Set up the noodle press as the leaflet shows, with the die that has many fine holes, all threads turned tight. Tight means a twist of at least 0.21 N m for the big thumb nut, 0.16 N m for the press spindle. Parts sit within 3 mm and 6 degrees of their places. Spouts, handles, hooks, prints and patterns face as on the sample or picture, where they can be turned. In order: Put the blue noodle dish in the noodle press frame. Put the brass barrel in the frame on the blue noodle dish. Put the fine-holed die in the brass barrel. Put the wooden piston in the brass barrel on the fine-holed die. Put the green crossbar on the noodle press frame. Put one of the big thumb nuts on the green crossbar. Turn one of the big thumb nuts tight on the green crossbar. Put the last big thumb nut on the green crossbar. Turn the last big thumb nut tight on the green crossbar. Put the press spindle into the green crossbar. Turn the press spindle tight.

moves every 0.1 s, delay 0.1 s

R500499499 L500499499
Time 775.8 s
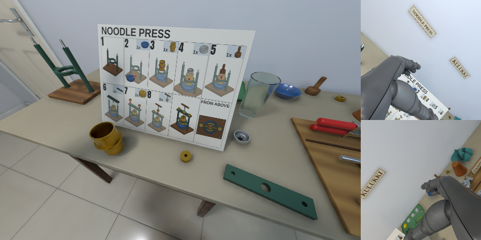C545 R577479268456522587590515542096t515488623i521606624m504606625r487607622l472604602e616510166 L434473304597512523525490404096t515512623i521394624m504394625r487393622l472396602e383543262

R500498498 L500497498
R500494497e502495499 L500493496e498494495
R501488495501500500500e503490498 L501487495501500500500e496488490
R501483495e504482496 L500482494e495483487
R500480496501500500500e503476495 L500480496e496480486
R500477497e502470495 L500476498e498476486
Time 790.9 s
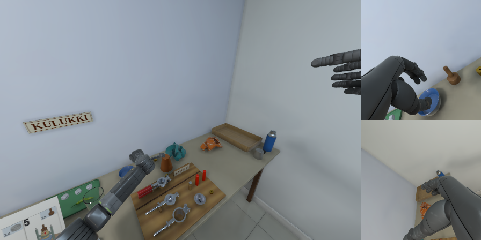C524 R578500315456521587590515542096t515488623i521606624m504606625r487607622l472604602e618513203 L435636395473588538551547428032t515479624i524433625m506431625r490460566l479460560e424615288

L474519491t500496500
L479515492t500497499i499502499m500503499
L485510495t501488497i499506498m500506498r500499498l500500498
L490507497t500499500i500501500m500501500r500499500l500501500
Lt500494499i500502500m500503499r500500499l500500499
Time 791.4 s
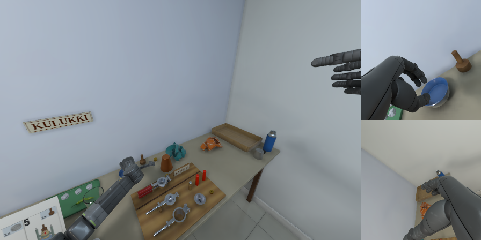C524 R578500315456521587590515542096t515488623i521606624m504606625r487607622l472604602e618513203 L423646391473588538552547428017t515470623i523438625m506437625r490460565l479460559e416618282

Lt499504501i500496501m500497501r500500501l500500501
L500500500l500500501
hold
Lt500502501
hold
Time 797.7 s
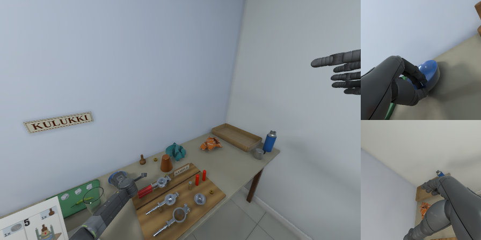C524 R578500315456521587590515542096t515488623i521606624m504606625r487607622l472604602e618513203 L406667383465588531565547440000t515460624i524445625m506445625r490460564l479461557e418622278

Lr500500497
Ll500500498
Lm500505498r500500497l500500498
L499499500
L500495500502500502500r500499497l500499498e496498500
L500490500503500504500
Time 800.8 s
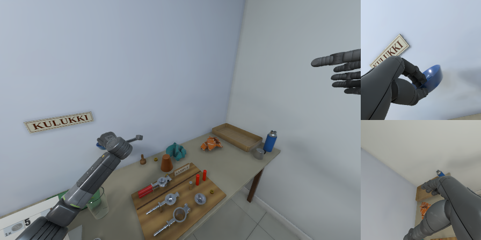C524 R578500315456521587590515542096t515488623i521606624m504606625r487607622l472604602e617513203 L406596383455579541558561446000t515460624i524444625m507445626r490458556l478458551e406606287

B483530525
B480537532
B476544537
B473550541
B470554545
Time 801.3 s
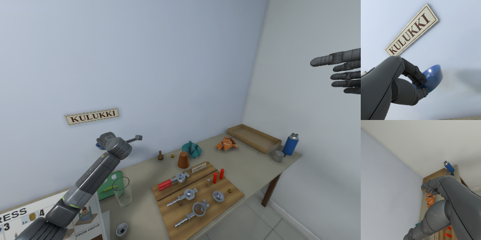C524 R577500315456521587590515542096t515488623i521606624m504606625r487607622l472604602e617512203 L406597383455579541559561446000t515460624i524444625m507445626r490458556l478458551e406606287

B468558550
B466561552
B464563554
B464564554
B464564555
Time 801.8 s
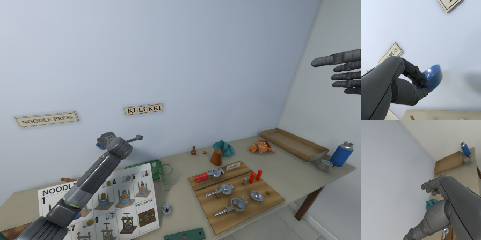C524 R578500315456521587590515542096t515488623i521606624m504606625r487607622l472604602e618513202 L406597383455579541559561446000t515460624i524444625m507445626r490458556l478458551e407606286

B464564554
B465562553
B467559550
B470555547
B472551543
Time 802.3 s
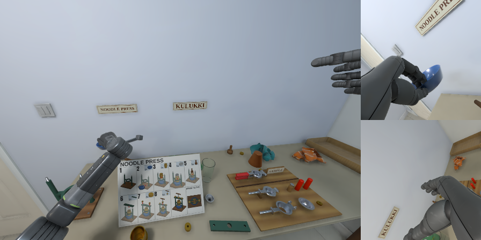C524 R578500315456521587590515542096t515488623i521606624m504606625r487607622l472604602e619513203 L407597383455579541559561446000t515460624i524444625m507445626r490458556l478458551e408606287

B475546539
B478540534
B482534529
B486527522
B490519515
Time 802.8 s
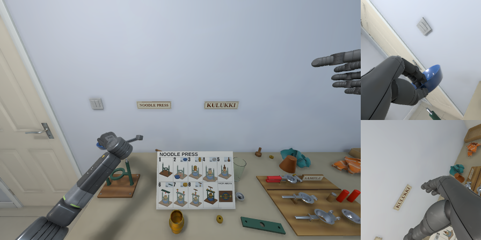C524 R578500315456521587590515541096t515488623i521606624m504606625r487607622l472604602e619513203 L407597383455579541559561446000t515460624i524444625m507445626r490458556l478458551e408606288

B494510508
hold
hold
hold
hold
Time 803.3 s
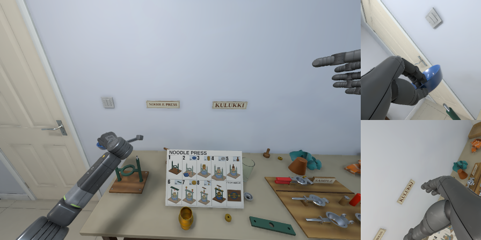C524 R578500315456521587590515541096t515488623i521606624m504606625r487607622l472604602e619513203 L407597383455579541558561446000t515460624i524444625m507445626r490458556l478458551e408606288

hold
hold
hold
hold
hold
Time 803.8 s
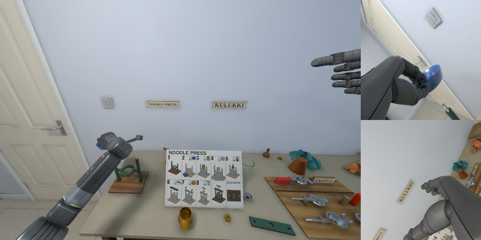C524 R578500315456521587590515542096t515488623i521606624m504606625r487607622l472604602e619513203 L407597383455579541559561446000t515460624i524444625m507445626r490458556l478458551e407606287

hold
Lt502491497i499505499m499507496r500499500
L501499498
L506499493500501500500
L512500487501502500500
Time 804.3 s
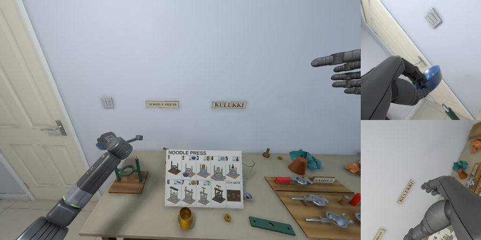C524 R578500315456521587590515542096t515488623i521606624m504606625r487607622l472604602e618513203 L407597383455579541559561446000t516460624i524444626m507445625r490457556l478458551e407606287

L517501480501503501500
L519506473502505501500
L519514467502507501500
L515525463502509502500
L511534461503511502500e475516455
